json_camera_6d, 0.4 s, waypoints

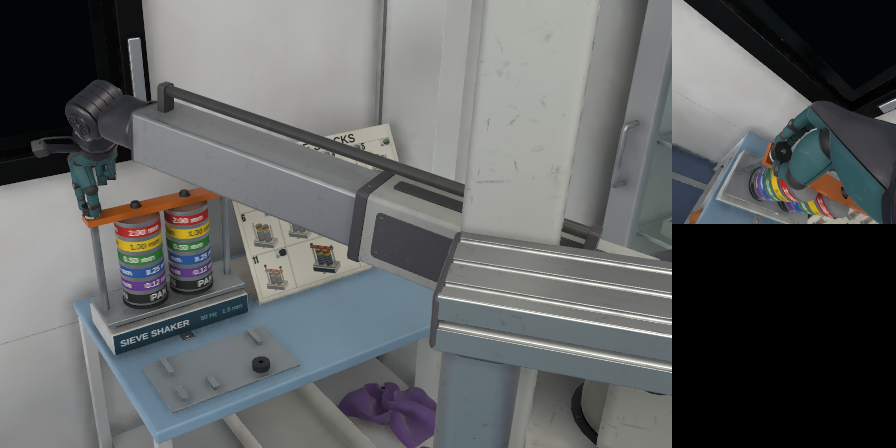R -419 -31 1258, -2 89 45, -46 -41 79, 22, tips 11 27 121, 24 63 123, 5 66 122, -8 29 64, -17 31 56. Base. Camera 814, 2 -89 -45
{"arm": {"position": [-0.419, -0.031, 1.258], "rotation": [-0.889, 0.188, -0.418, -0.458, -0.407, 0.790], "gripper": 0.022, "thumb": [0.011, 0.027, 0.121], "index": [0.024, 0.063, 0.123], "middle": [0.005, 0.066, 0.122], "ring": [-0.008, 0.029, 0.064], "little": [-0.017, 0.031, 0.056]}, "base": [0.000, 0.000, 0.000]}

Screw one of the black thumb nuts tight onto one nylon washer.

{"arm": {"position": [-0.418, -0.032, 1.258], "rotation": [-0.917, 0.162, -0.364, -0.398, -0.418, 0.817], "gripper": 0.008, "thumb": [0.020, 0.051, 0.112], "index": [0.022, 0.051, 0.119], "middle": [0.005, 0.056, 0.118], "ring": [-0.009, 0.029, 0.062], "little": [-0.017, 0.031, 0.058]}, "base": [0.000, 0.000, 0.000]}
